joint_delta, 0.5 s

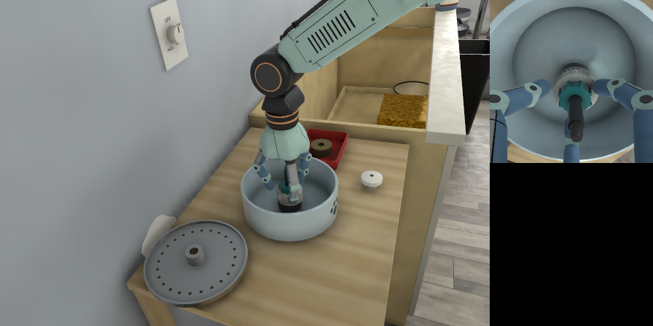R joints -1 16 98 0 54 167, 471 6 907, 0 0 -100, -97 -23 0, 54, tips 0 -35 147, 31 18 147, -30 17 147. Torso joints 166. Base. Camera 186 500 1373, 51 -65 -57, -83 -54 -13

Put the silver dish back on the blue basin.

R499467468500559496499t500500499i500500500m500500500 B500500500
